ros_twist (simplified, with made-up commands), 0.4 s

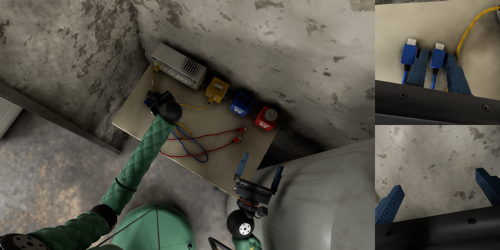R 605 -182 372, 97 14 21, 18 -97 -17, 110. L 700 314 17, 26 60 -75, 92 -39 0, 28. Base. Camera 415 -7 1380, 18 9 -98, 48 -88 0

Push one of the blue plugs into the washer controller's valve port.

right_twist: {linear: {x: 0.000, y: 0.000, z: 0.000}, angular: {x: 0.00, y: 0.00, z: 0.00}}
right_gripper: {position: 0.110}
left_twist: {linear: {x: 0.000, y: -0.001, z: -0.001}, angular: {x: 0.00, y: 0.00, z: 0.00}}
left_gripper: {position: 0.000}
cmd_vel: {linear: {x: 0.000, y: 0.000}, angular: {z: 0.000}}
